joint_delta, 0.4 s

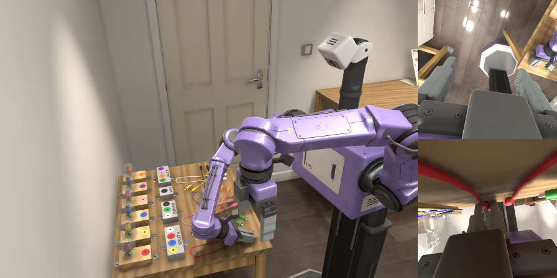R joints 92 2 50 60 18 -119 84, 396 -19 19, -83 6 -55, -7 -100 0, 10. L joints 158 16 20 73 14 -109 48, 531 249 381, 0 0 -100, 0 -100 0, 94. Torso joints 759. Base. Camera 798 718 882, -30 -83 -47, -93 36 -6

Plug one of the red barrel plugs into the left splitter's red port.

R656586526685318681480490 L500500500501499502499500 B500500500
